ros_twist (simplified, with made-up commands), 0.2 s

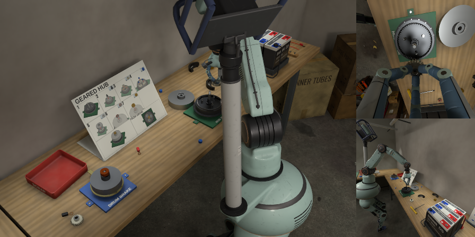R 430 -296 178, 0 0 -100, 84 -54 0, 15, tips 0 -16 145, 13 7 145, -13 8 145. Base. Camera -510 840 1133, 57 -53 -63, -69 -73 -1

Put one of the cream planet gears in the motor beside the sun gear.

twist: {linear: {x: -0.005, y: -0.002, z: -0.020}, angular: {x: 0.02, y: 0.04, z: -0.02}}
gripper: {position: 0.000}
thumb: {thumb_x: 0.000, thumb_y: 0.000, thumb_z: 0.000}
index: {index_x: 0.000, index_y: 0.000, index_z: 0.000}
middle: {middle_x: 0.000, middle_y: 0.000, middle_z: 0.000}
cmd_vel: {linear: {x: 0.000, y: 0.000}, angular: {z: 0.00}}
